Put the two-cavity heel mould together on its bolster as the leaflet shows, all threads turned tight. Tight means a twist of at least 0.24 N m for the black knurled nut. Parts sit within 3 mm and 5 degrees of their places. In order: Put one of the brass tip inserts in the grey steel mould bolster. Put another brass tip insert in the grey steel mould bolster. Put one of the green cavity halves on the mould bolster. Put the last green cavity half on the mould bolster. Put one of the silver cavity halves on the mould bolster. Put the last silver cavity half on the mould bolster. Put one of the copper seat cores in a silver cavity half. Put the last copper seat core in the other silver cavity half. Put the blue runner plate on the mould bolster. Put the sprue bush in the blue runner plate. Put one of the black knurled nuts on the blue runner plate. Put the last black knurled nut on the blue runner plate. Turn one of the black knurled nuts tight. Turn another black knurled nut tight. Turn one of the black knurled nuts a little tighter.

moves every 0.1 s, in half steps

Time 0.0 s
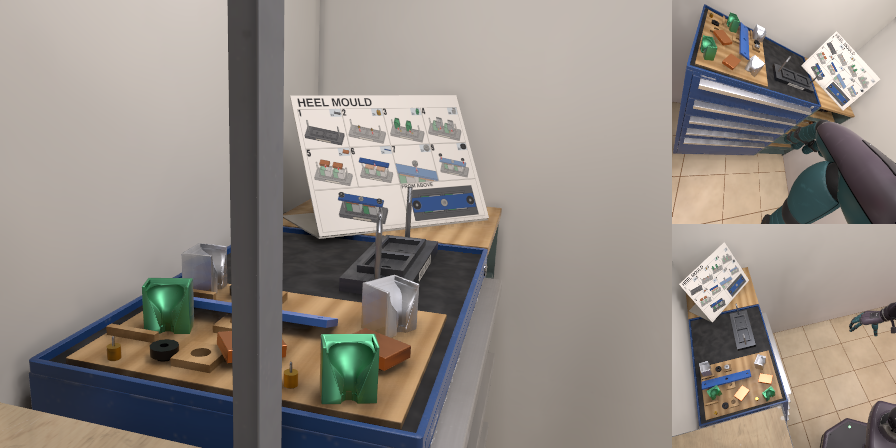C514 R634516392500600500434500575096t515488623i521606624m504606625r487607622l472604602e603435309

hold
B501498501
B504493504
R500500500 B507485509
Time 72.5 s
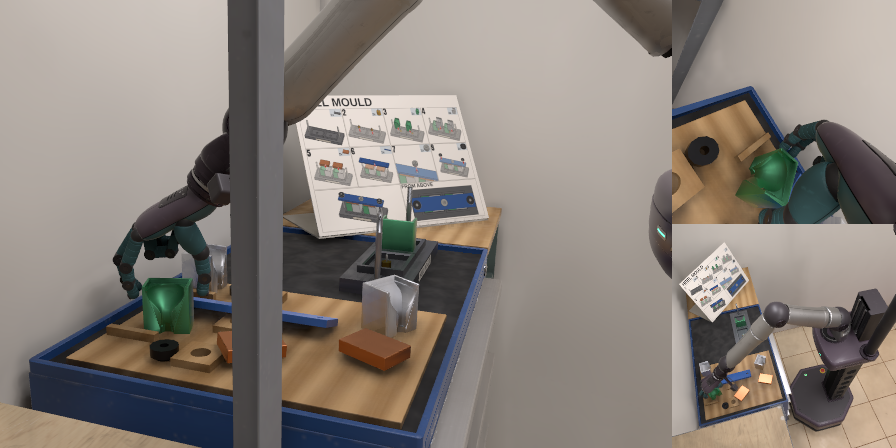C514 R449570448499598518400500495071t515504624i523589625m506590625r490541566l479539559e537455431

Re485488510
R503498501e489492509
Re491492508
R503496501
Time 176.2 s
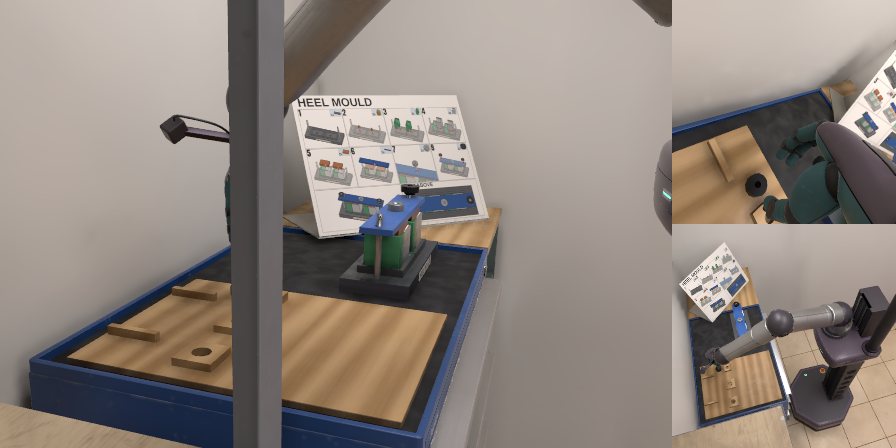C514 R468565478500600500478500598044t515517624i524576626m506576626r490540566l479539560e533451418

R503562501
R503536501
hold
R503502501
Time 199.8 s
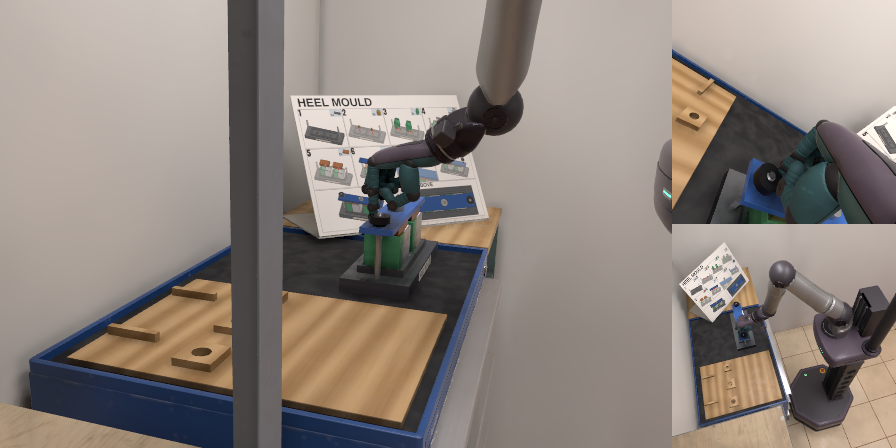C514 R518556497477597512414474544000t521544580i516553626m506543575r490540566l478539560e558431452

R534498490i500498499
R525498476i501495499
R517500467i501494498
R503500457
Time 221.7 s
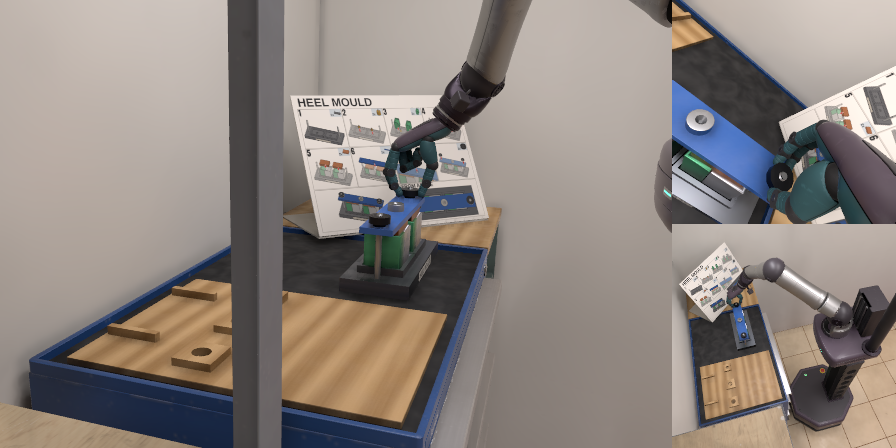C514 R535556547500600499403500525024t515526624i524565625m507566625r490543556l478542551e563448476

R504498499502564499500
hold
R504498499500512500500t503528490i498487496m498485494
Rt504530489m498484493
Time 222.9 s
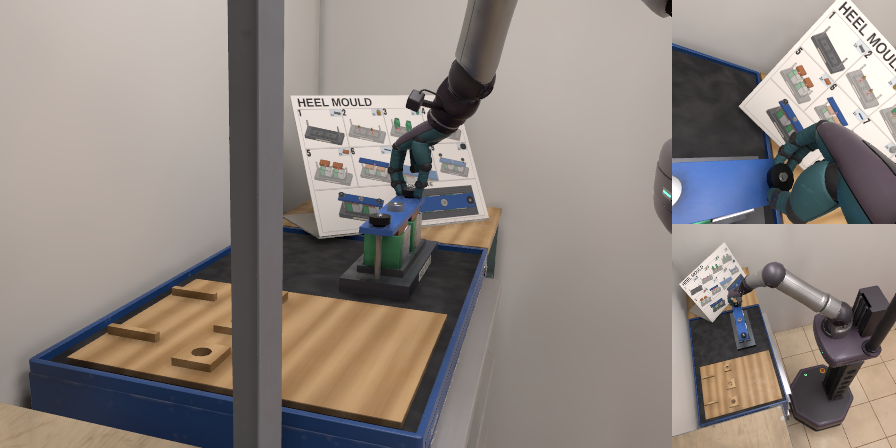C514 R535556547500600500437500578024t515527624i524565625m505566625r490543556l478542551e557443465

hold
R506498501500524500500
R506498501500550500500
R504498499499566498500
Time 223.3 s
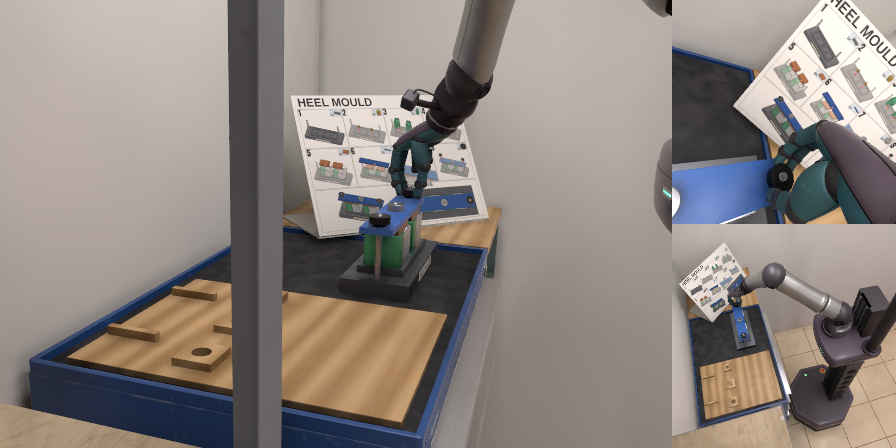C514 R535556547499600500443500582024t515527624i524565625m505566625r490543556l478542551e555442463

R504498499499552498500
R506498501502530499500
hold
hold
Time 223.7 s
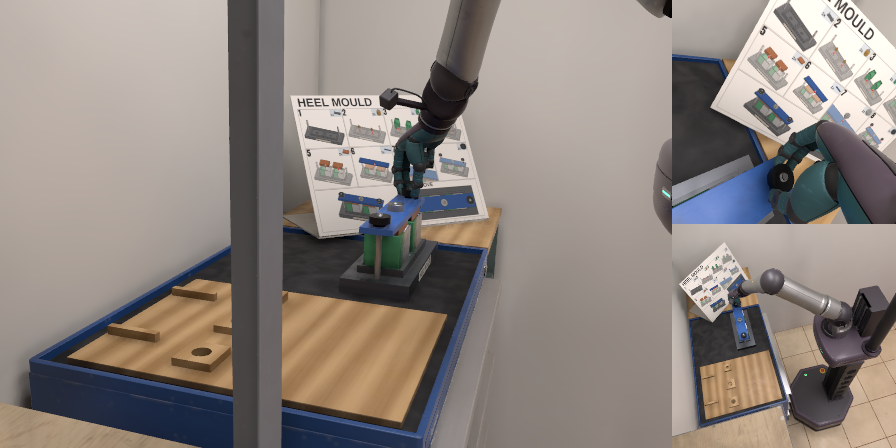C514 R535556547500600500468500595024t513526624i524564625m505566625r490543556l478542551e551443459

Rt507532488
R507498500t506527490i498488496m500486494
Rt502512497i499495499m500494498
Rt500499500i500501500m500501500
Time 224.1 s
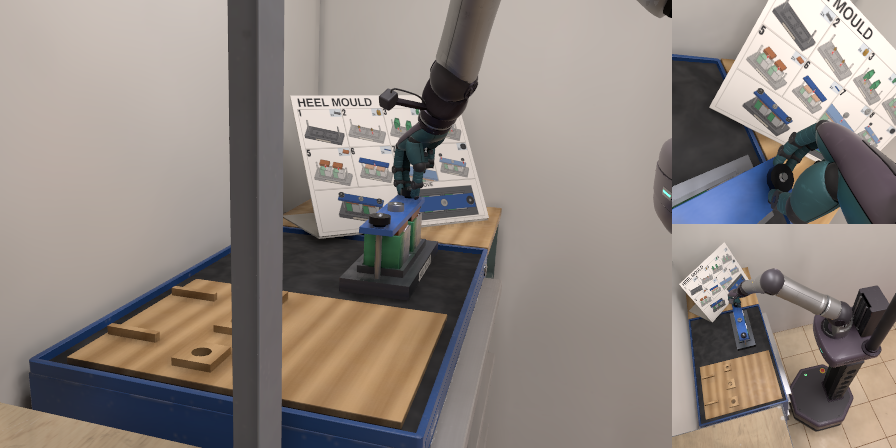C514 R535556547500600500469500595025t513525624i524565625m506567626r490543556l478542551e551443458

Rt500497500i500503500m499503500
Rt500496500i500504500m499504500
Rt500494500i499507500m500507500r500498504l500499503
R501500497t501496500i499507500m501505500r500499503
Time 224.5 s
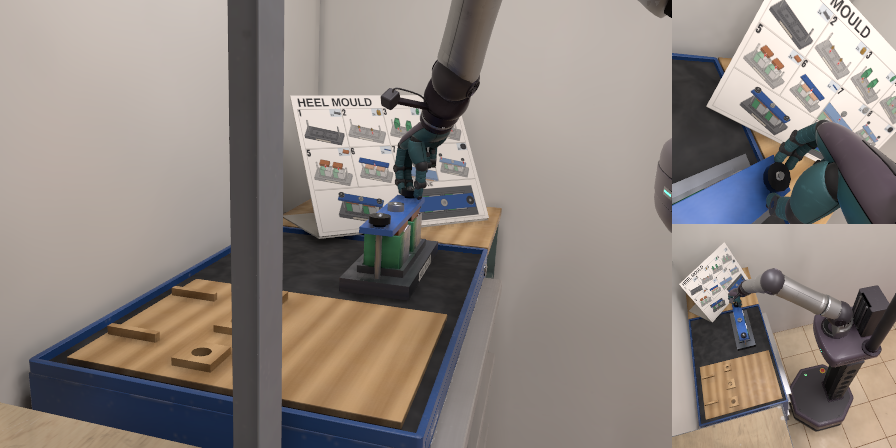C514 R536556548500600500469500595037t513520624i524571625m505573626r490542558l478541552e551443459

Rt501498500i500505500m501502500r500498507l501498506
R501498497500498500500t501501500i500501500r500499504l500499503
R502500496498480501500i500499500r500500504l500500503
R503500498498456501500r500500502l500500502
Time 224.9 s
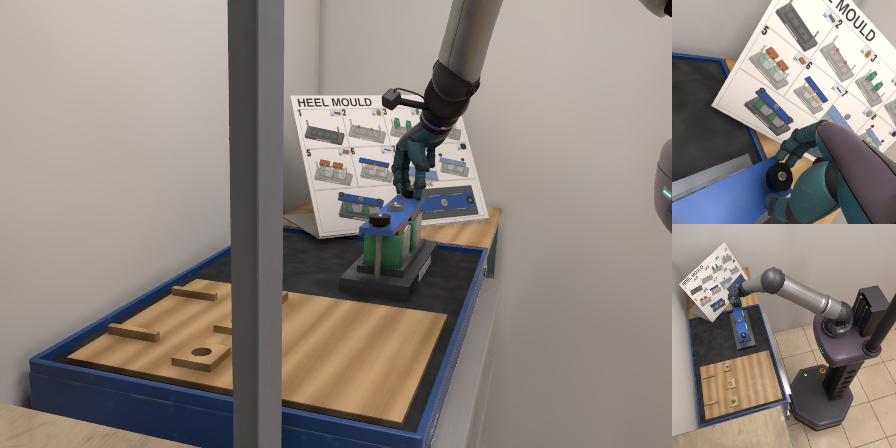C514 R535556547500600500466500594039t514520624i524574625m506573626r490541563l478540556e552443459

R504498499500438500500r500500502
R504498499501424502500
R502498499501406502500r500500501l501500501
R502498499501388502500r500499501
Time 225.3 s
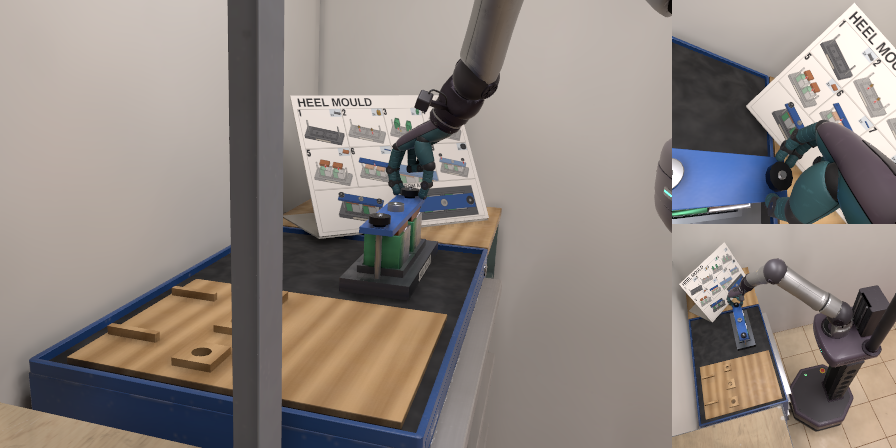C514 R536556547500600500424500565038t514520624i523573625m506573626r490541565l478540558e560442468

R503498501500376500500
R506498498498372501500r500499501l500499501
R505500497498370501500
R507500496498382501500
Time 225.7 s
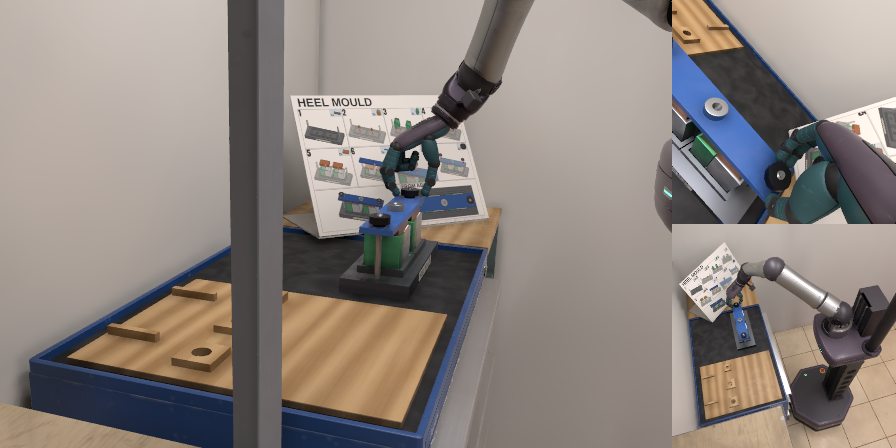C514 R536556548500600501400500493038t514520624i523573625m506573626r490540566l478539559e566451480

R507500496498422501500
hold
hold
hold
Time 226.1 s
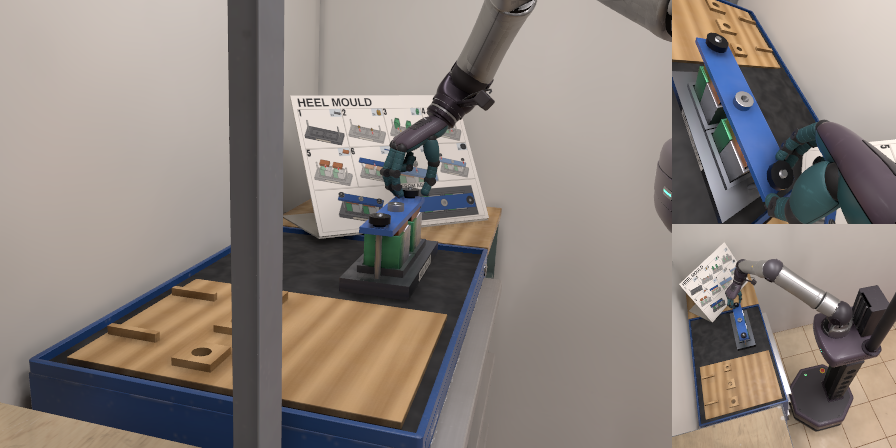C514 R536556547499600500405499469038t514520624i523573625m506573626r490540566l478539560e568458485

hold
Rt501505500i500495500m500494500
hold
Ri500495500m500494500
Rt500504500i500501500m500500499
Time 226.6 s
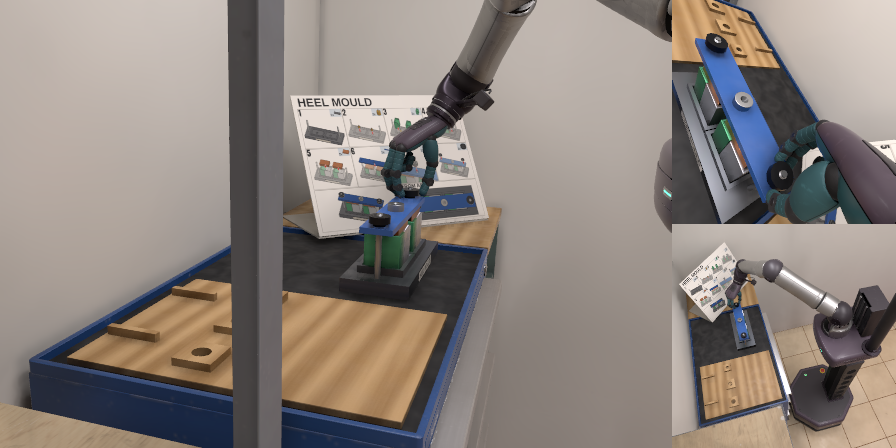C514 R536556547499600500405499469030t515524624i524570626m506570626r490540566l478539560e568459485

Rt500504500
Rt500504500
Rt500504500
Rt500501500i500498500
Rt501512496i499492498m500492497r500501499l501500499
Rt502524491i499486496m500487495r500500497l501500497
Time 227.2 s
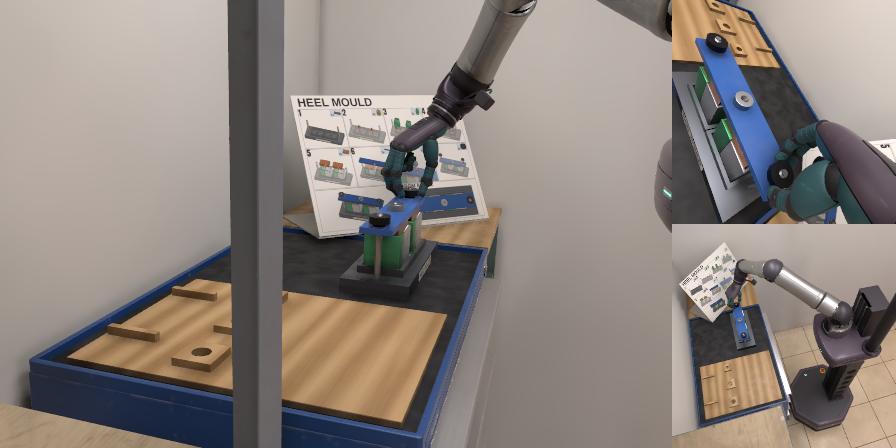C514 R536556547499600500405499469028t515528624i524571626m506572626r490540566l478539560e568459485

R499498498500512500500t503530487i498483495m499484494
R496496498500552500500t503529488i498485496r500500497l501500497
R495496496500580500500r500500497l501501497
R496496498502568499500r500500497
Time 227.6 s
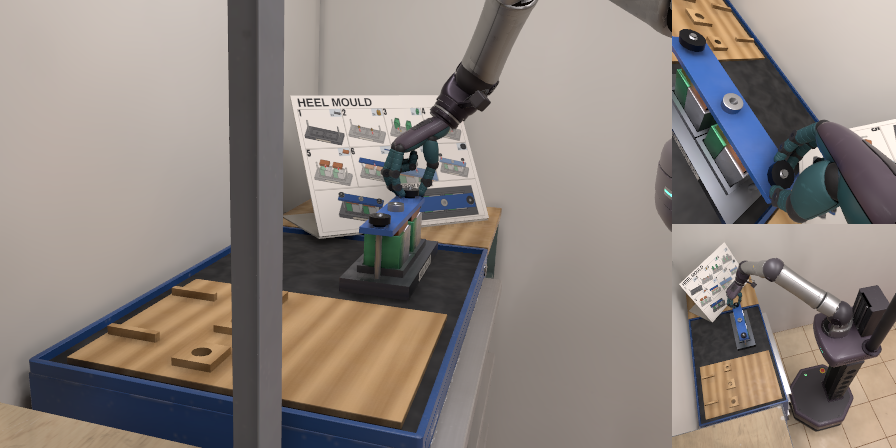C514 R536556547500600499400500492024t512530624i525568625m505569625r490540562l479539555e567454482

R497498499502538499500t507529488r500500497l500500498
Rt509530488r500501497l500500498
R497496502
Rt511530488r500501498l500501498
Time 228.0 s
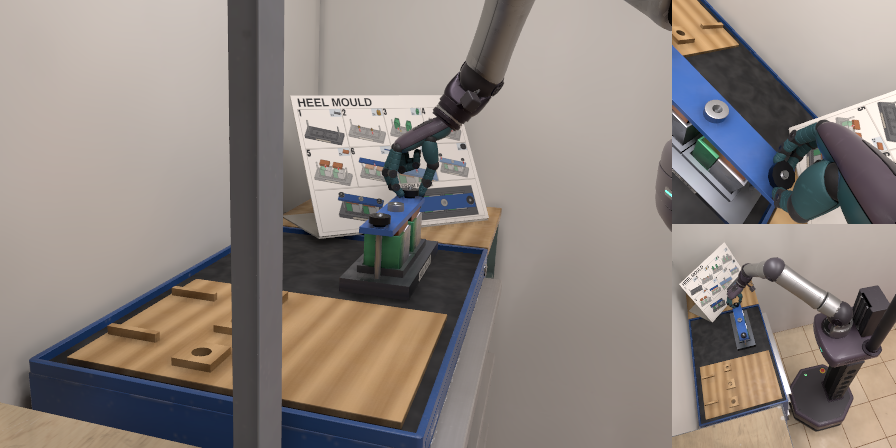C514 R536556547500600499400500508023t510530624i525567625m505569625r490541558l479540553e565451479

R497496502501508502500
R495496503501530502500e500482488
R495496503500544500500t511531487r499501499l500501499
R494496502500538500500
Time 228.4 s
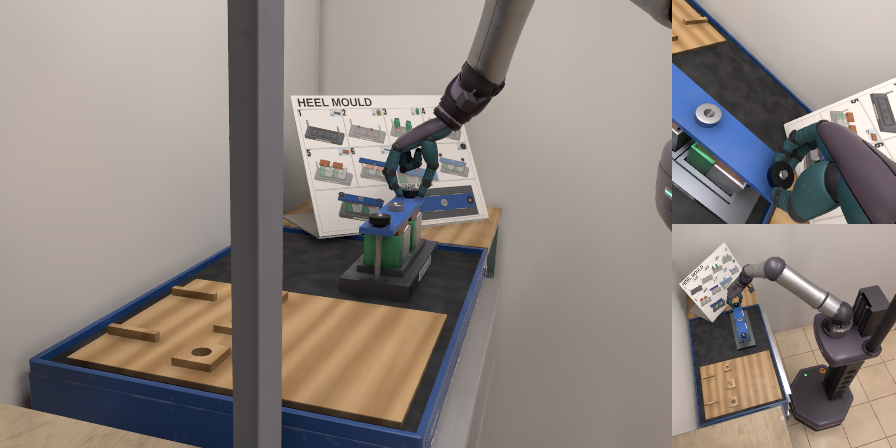C514 R536556547500600500402500521023t512530624i525568625m505567624r490541557l479541551e565449478

R494498499t511531487i497485496m501490497
Rr500501499l500501500
hold
hold
R495498496501516502500
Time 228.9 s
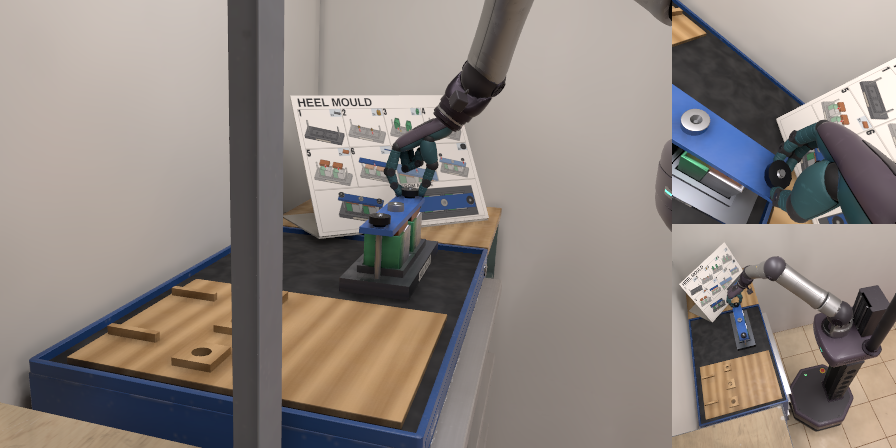C514 R536556548500600499404500529022t512529624i525568625m507566624r490542556l478542551e565448477

R495498496500530500500t512532486r500501500
R494498494500528500500
hold
Rt514531486i496485495m499490496
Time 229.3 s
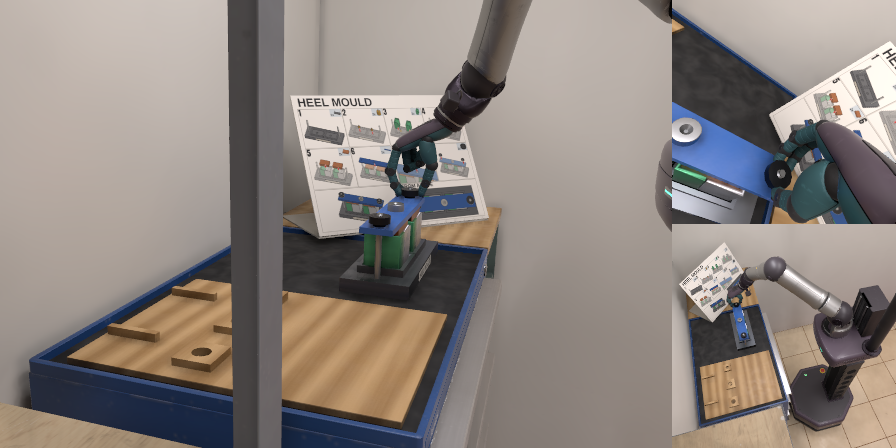C514 R536556548500600499409500541022t511530624i525567625m507566624r490543556l478542551e563446474

hold
Rt516531486
Rt512524492i498489497m500493498
Rt504509498i500496499m500498499
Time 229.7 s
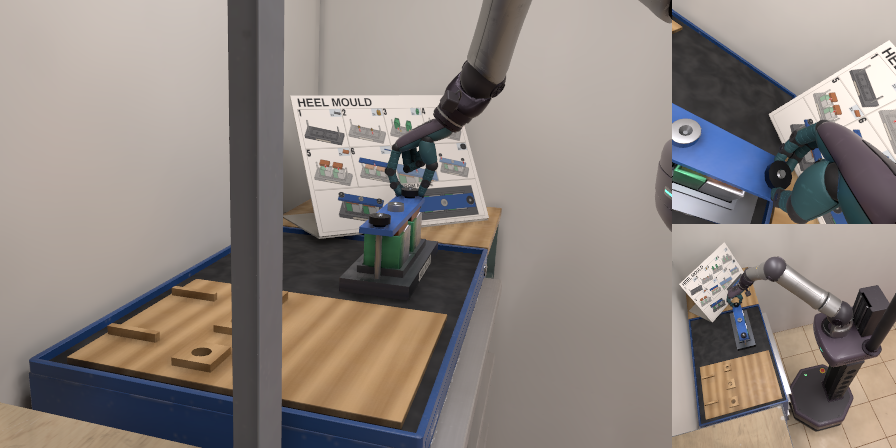C514 R536556548500600499409500542023t511529624i524568625m506566624r490543556l478542551e563446474

Rt500499500i500501500m500501500
R495498496t500498500i500504500m500503500
Rt501496499i500506500m500506500
Rt504493500i500506500m500507501r500498503l501498503
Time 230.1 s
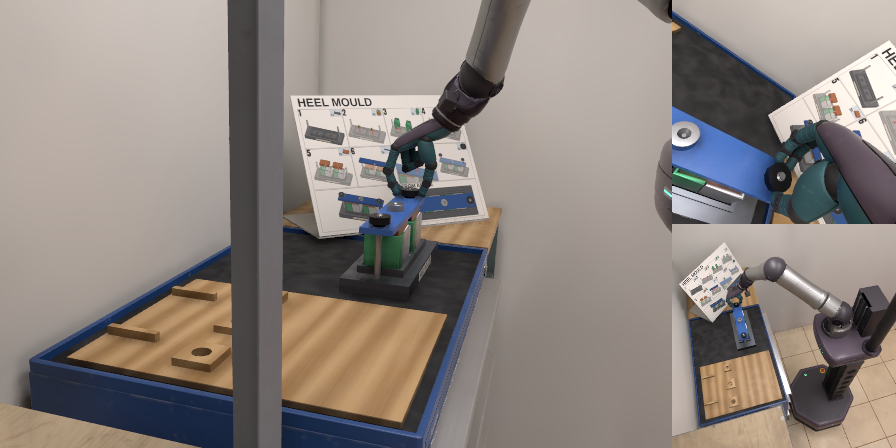C514 R535556548500600499409500542031t509524624i524571625m506569624r490543556l478542551e563446474

Rt506494500i500502500m500504501r500499503l500499503
Rt506495501r500498506l500499504
Rt502499500r500500504l500499502
Rt500501500r500500504l501498504
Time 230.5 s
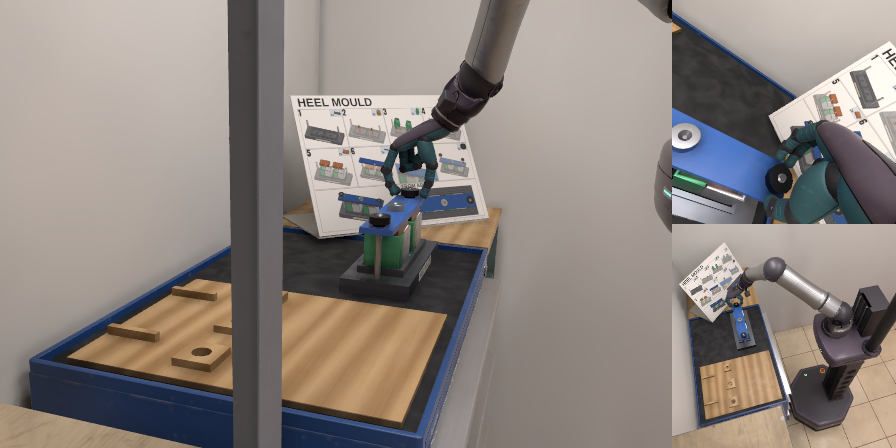C514 R535556547500600499409500542040t516518624i524573625m506573625r490541562l478540555e563446474

Rr500500502
Rr500500502l501499504
Rr500500502l500500502
hold
Rr500499501
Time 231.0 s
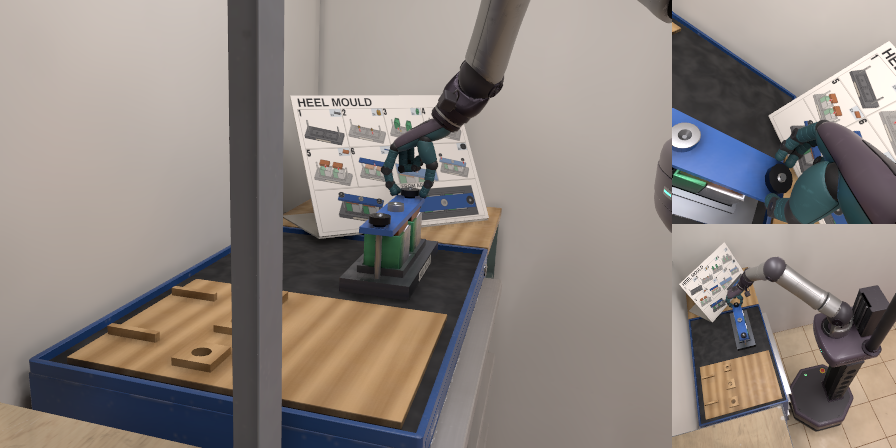C514 R535556547500600499409500542039t515520624i524573625m506573625r490541565l479539559e563446474

R502498496
R504498495
hold
R504498495
hold
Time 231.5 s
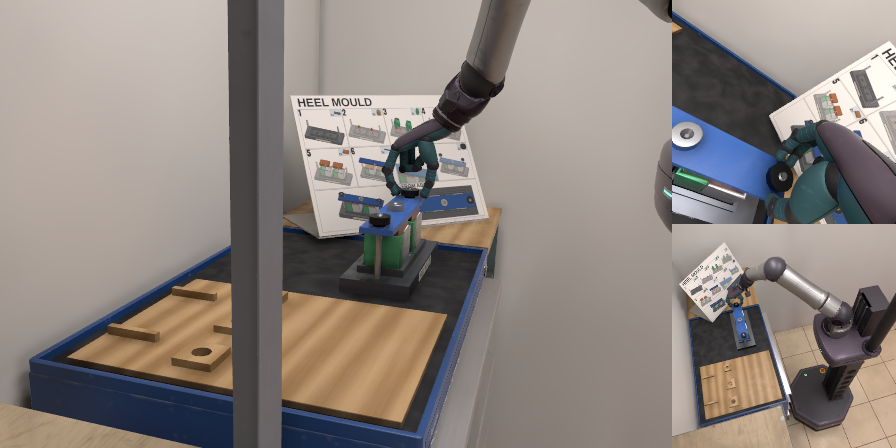C514 R535556547500600499409500542039t515520624i524573625m506573625r490540566l479539559e563446474

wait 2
Rt500504500i500496500m500495500
hold
Rt500504500i500496500m500495500
Rt500503500i500496500m500495500
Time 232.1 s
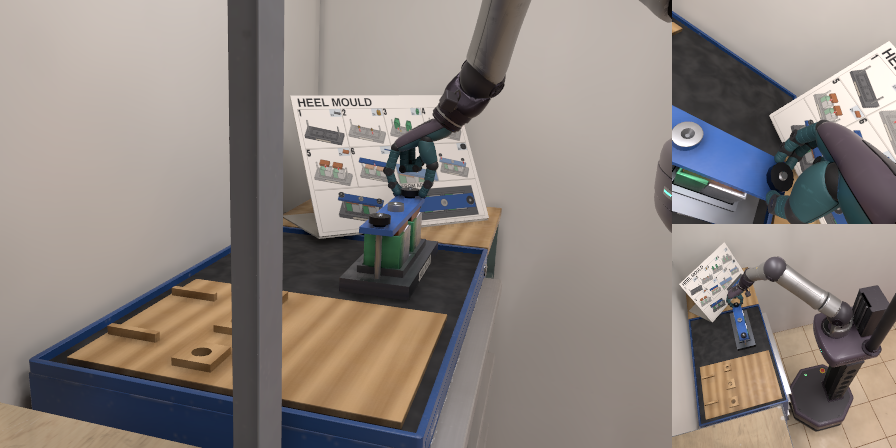C514 R535556547500600499409500542031t515523624i524569625m506569625r490540566l479539559e563445474

Rt500503500i500496500m500498500
Rt500498500i500496500m500501500
Rt500501500i499500500m500499499
Rt501513498i499496499m500493498r500500499l500500499
Rt502523494i498490497m500488496r500500497l501500497
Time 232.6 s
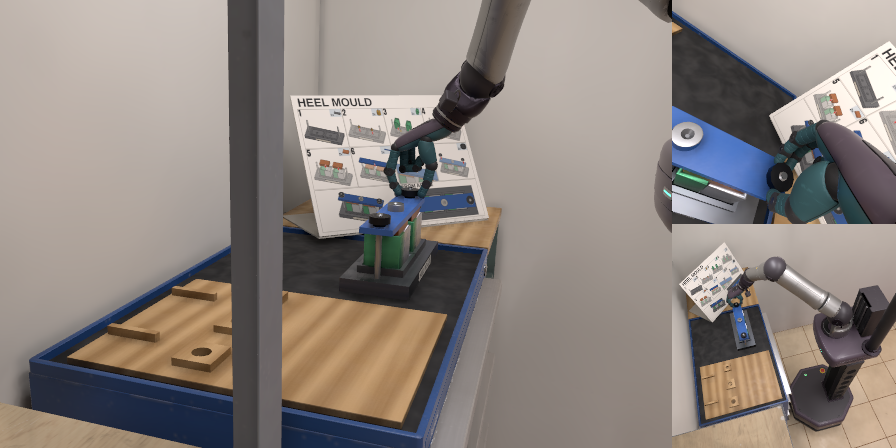C514 R535556547500600499409500542027t515525624i524567625m506567625r490540565l478539559e563445474

Rt501519495i499491498m500490497
R502498499500516500500t501520494i499490497m499488496r500500497l501501497
R502498499500546500500r500500497l501501497
R502498499502556499500
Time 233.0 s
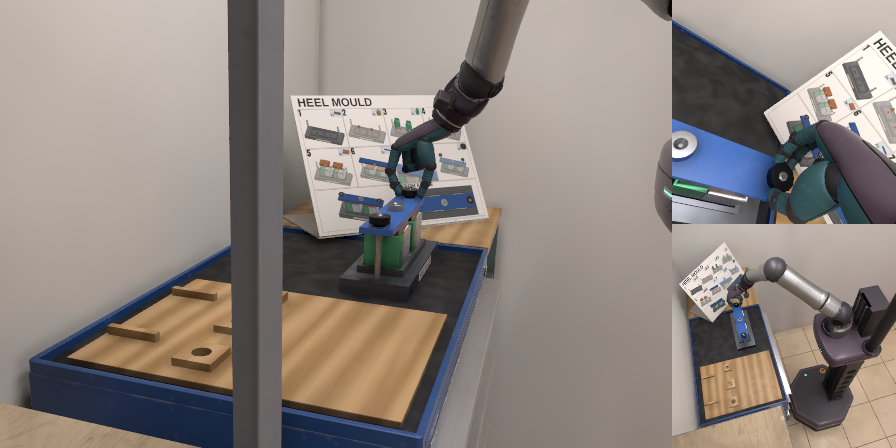C514 R535556547500600499414500551025t515526624i524565625m506566625r490540562l479540555e562444472

R503498498502542499500t503522493i498490497m500488495r500500497l500500498
Rt506525492i498490497m500486494l500500498
Rt508528490i498489496m499484493r500501497l500500498
Rt508529489i498488496m498483493l500501498
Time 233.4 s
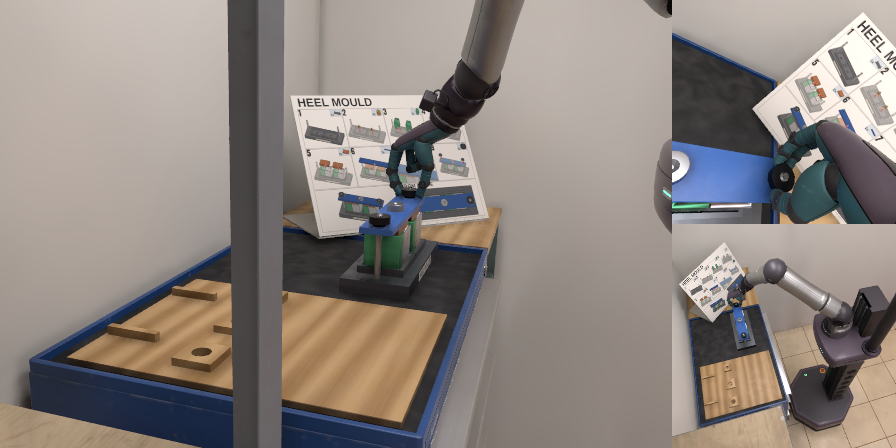C514 R535556547500600499424500565024t512527624i524564624m507567625r490541558l479540552e560443469

Rt509529489
R504498502500512500500i497488496r499501499
R504498502500532500500
R504496502500540500500m500482492l500501499
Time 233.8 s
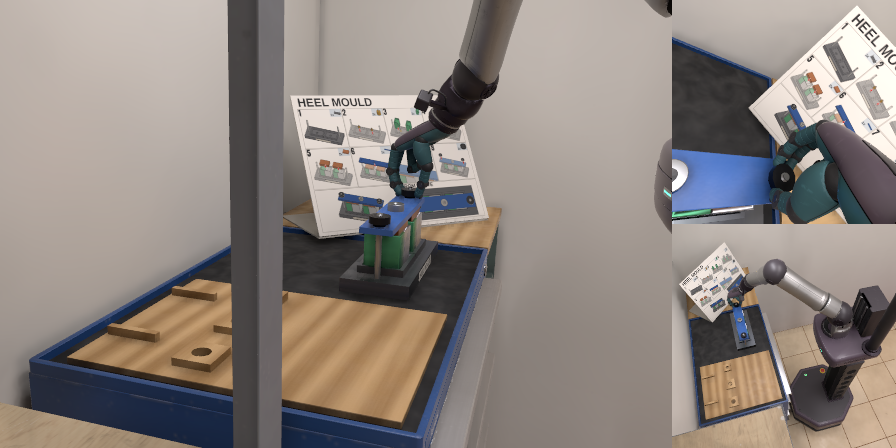C514 R535556546500600499431500572023t512527624i524563624m506567625r490542557l479541551e560442468

R506496501502530499500t509528489r500501499
hold
hold
hold
